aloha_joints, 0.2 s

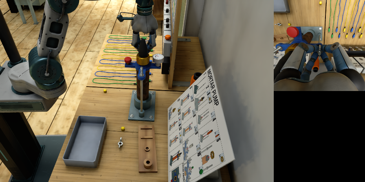R joints 32 -54 18 80 0 82 -17, 576 59 276, 0 0 -100, 78 63 0, 13, tips 0 -15 157, 16 0 157, 0 17 158, -16 0 157. Torso joints 575. Base. Camera 542 -793 794, 0 74 -67, 100 -1 -1
[0.566, -0.939, 0.317, 1.401, -0.006, 1.425, -0.304, 0.08, 0.000, -0.015, 0.157, 0.016, 0.000, 0.157, 0.000, 0.017, 0.158, -0.016, 0.000, 0.157, 0.575, 0.000, 0.000, 0.000]

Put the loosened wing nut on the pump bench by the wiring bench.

[0.552, -0.921, 0.309, 1.369, -0.008, 1.465, -0.306, 0.00, 0.000, 0.003, 0.147, -0.010, 0.000, 0.141, 0.000, -0.011, 0.140, 0.010, 0.000, 0.141, 0.575, 0.000, 0.000, 0.000]
